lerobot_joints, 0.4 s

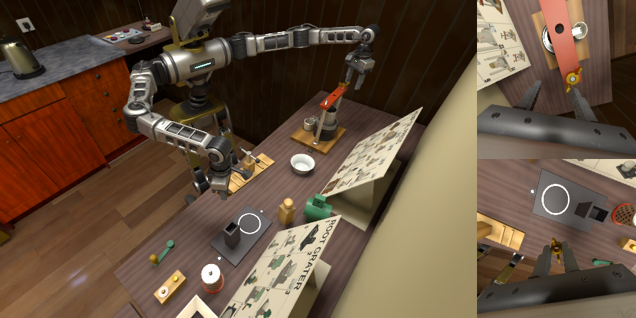R joints 92 27 -98 60 -85 85 -15, 576 -201 170, 0 0 -100, 74 -67 0, 22. L joints 100 62 -84 49 -96 104 -118, 470 560 282, -1 -1 -100, -97 26 1, 58. Torso joints 444. Base. Camera 1023 -418 846, -59 37 -72, 56 83 -4
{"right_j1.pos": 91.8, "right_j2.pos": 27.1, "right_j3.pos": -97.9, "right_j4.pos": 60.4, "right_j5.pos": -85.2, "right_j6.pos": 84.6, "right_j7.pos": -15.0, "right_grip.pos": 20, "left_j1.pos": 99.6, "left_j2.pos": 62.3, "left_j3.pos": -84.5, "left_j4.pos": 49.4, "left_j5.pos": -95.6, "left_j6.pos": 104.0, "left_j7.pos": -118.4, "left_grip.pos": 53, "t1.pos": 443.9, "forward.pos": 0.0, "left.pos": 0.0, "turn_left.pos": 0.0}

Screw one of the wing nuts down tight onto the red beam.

{"right_j1.pos": 91.8, "right_j2.pos": 27.1, "right_j3.pos": -97.8, "right_j4.pos": 60.5, "right_j5.pos": -85.2, "right_j6.pos": 84.6, "right_j7.pos": -15.0, "right_grip.pos": 13, "left_j1.pos": 98.5, "left_j2.pos": 58.5, "left_j3.pos": -83.7, "left_j4.pos": 50.6, "left_j5.pos": -95.3, "left_j6.pos": 103.5, "left_j7.pos": -103.0, "left_grip.pos": 53, "t1.pos": 443.9, "forward.pos": 0.0, "left.pos": 0.0, "turn_left.pos": 0.0}
